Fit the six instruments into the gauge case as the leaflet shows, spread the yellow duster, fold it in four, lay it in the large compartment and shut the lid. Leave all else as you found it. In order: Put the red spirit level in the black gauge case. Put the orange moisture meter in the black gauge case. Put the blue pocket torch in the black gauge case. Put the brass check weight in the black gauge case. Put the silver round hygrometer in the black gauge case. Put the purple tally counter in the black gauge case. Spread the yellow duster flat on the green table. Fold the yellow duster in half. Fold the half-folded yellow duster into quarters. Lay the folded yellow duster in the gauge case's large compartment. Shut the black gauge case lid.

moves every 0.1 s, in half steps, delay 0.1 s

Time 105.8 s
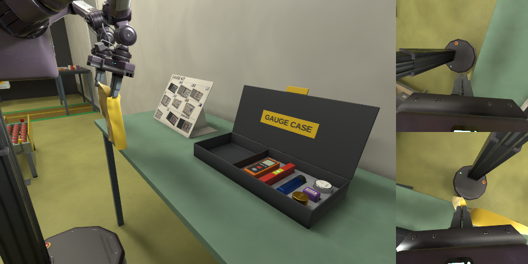C521 R422548452475595482415487550002e460454398 L385548505476595482566530569002e345451556

R534544534505500492500 L560554534509500491500
R540550535507500488500 L565564538511500487500
R544554535511500487500 L563570544513500483500
R546556535511500485500 L561570544513502481500e538528494
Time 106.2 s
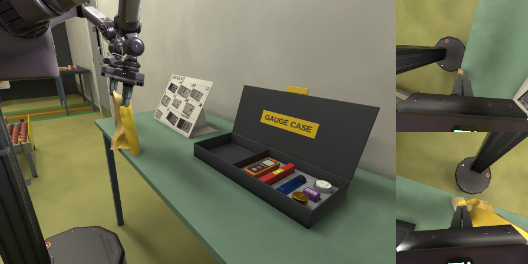C521 R432559460482598487414491550002e462458404 L399561514484598489568519571002e354456555

R550558537511500485500e504520530 L563570544513500481500e534542498
R557564540513498483500 L563570544513500481500e532556502
R563572546515500481500 L563570546513500481500
R567576548515500481500 L563570546513500481500
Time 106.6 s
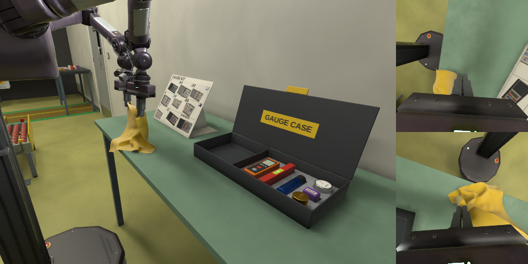C521 R444574469494600496413497549002e463464411 L413577524497600497570504571002e361466555

R567576550515500481500e508566526 L563570544515500481500e522564501
R567574548515500481500e509582517 L563568544515500481500e512582503
R565572546513500481500e503572518 L561564544511500483500
R563566546511500483500e496556532 L559556544509500485500
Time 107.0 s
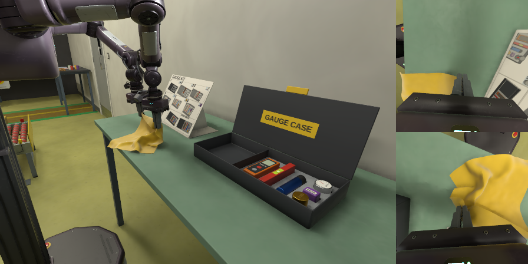C521 R459591480507600505413504549002e464479416 L427593534509599506570489571002e365480554

R561556546509500487500e495526522 L559548542507500490500e523556484
R559544542507498492500 L555538539505500492500
R553536541e488552531 L548532535
R544528533e488550525 L542522529
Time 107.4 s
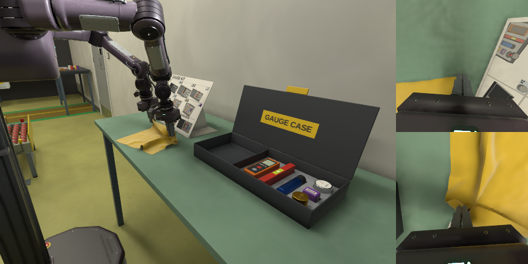C521 R472601490513599510413507549002e462488423 L439602543514599510569483570002e370489551

R535520522500502498528 L533516522500500500528
R521508509 L515508515
R510500497 L499500510
R505498490 L489498509
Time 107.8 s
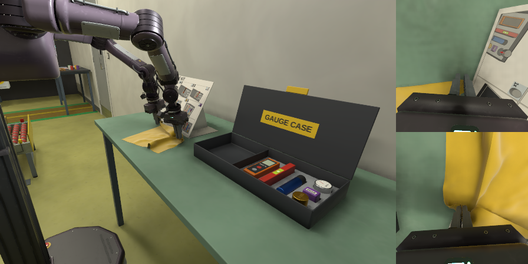C521 R478605492514599510414508550012e461492425 L443605547514599510569484570023e373492548

R505494488 L489492509
R507476486 L489476511
R509454481500496500514 L487456513500502500515
R510436475500476500500 L479436515502516500500
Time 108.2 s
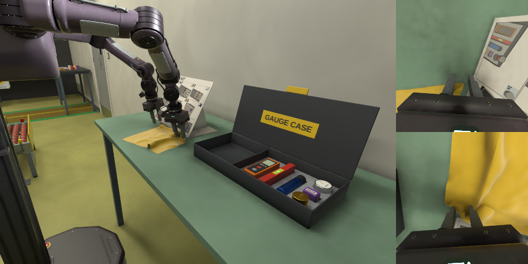C521 R480600490514598510413508549044e462488421 L441600549514599510570483570043e370488551

R506430470496456498500e512442467 L469426512502534504500
R498444474494442498500e505448480 L466434506500552506500
R493464480494434498500 L468450498500562506500
R491474481494430498500e503482480 L466462496503564508500
